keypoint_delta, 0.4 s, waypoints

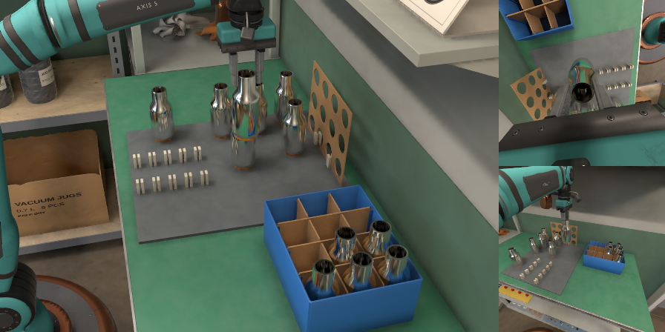R -5 587 1115, 0 100 0, -97 0 -26, 40. Base. Camera 937, 0 59 81, 100 0 0

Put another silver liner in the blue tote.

R562524345490499497509499502 B500500500
